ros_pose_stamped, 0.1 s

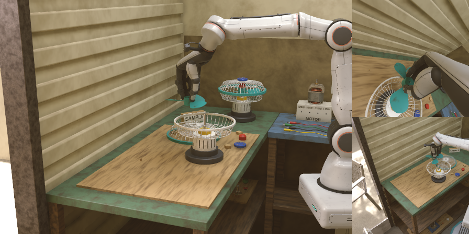R 604 -205 1105, 1 -1 -100, 54 -84 1, 28, tips 22 40 177, 30 88 178, 6 91 178, -18 84 173, -39 87 155. Camera 665 1515 1490, -1 -96 -26, -100 1 0
pose: {position: {x: 0.6043, y: -0.2050, z: 1.1049}, orientation: {x: 0.959, y: 0.284, z: 0.002, w: 0.007}}
gripper: {position: 0.0281}
thumb: {thumb_x: 0.0220, thumb_y: 0.0403, thumb_z: 0.1765}
index: {index_x: 0.0298, index_y: 0.0884, index_z: 0.1778}
middle: {middle_x: 0.0056, middle_y: 0.0910, middle_z: 0.1784}
ring: {ring_x: -0.0177, ring_y: 0.0837, ring_z: 0.1727}
little: {little_x: -0.0386, little_y: 0.0866, little_z: 0.1553}

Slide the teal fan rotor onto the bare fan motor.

pose: {position: {x: 0.5647, y: -0.1827, z: 1.0976}, orientation: {x: 0.954, y: 0.299, z: 0.000, w: 0.001}}
gripper: {position: 0.0134}
thumb: {thumb_x: 0.0230, thumb_y: 0.0574, thumb_z: 0.1723}
index: {index_x: 0.0298, index_y: 0.0802, index_z: 0.1753}
middle: {middle_x: 0.0057, middle_y: 0.0838, middle_z: 0.1756}
ring: {ring_x: -0.0177, ring_y: 0.0840, ring_z: 0.1727}
